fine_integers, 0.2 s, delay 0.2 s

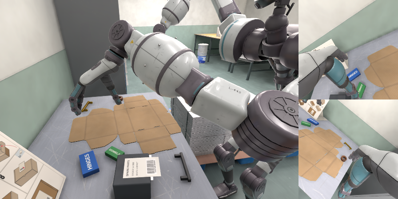R 507 -553 208, 0 0 -100, 100 0 0, 119, tips 21 -14 152, 30 130 154, 6 130 155. L 857 -89 224, 0 0 -100, -100 0 0, 119, tips 21 13 152, 30 -130 154, 6 -130 154. Base. Camera 874 461 496, -33 -84 -44, -93 37 -2
50665,-55267,20777,-22211,-22210,-7,11900,2126,-1354,15192,2996,12955,15362,573,13023,15453,85732,-8890,22427,22215,-22211,-15,11900,2140,1350,15194,2993,-12958,15361,579,-13009,15449,0,0,0

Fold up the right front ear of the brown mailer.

50634,-55213,20837,-22217,-22215,-4,11900,2125,-1353,15192,2996,12954,15362,572,13022,15453,85702,-8809,22456,22218,-22201,-8,11900,2140,1350,15194,2993,-12958,15361,579,-13009,15449,-708,-1557,-65
